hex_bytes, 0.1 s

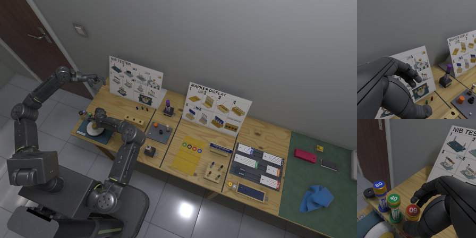R -545 1207 618, -55 83 3, 6 0 100, 31, tips 13 17 104, 20 61 105, 5 62 105, -8 35 53, -18 34 48. L -457 1002 705, 53 76 -37, -58 0 -81, 41, tips 13 -13 105, 20 -66 106, 5 -66 105, -9 -34 55, -18 -32 50. Base. Camera 1382, 0 90 44, 100 0 0

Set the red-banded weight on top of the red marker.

81680E7808008008009CA8008008008008008008008008008008008008008008008008008008008008007E9800800800800800800800800800800800800800800800800800800
